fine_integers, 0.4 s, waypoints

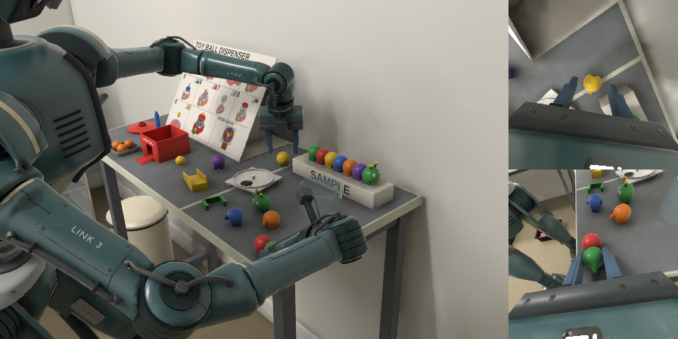R 438 -3 23, -51 68 -54, 80 60 1, 33. L 492 423 51, 4 21 -98, 99 -14 1, 56. Base. Camera 406 -790 574, 0 90 -43, 100 -3 -5
43833,-348,2317,-9692,-19605,-5446,3293,49225,42283,5060,-22631,-19651,-2512,5560,0,0,0

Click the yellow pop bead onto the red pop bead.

43836,-344,2218,-9698,-19627,-5439,0,49199,42311,2147,-22628,-19639,-2504,5560,-10,-7,-2
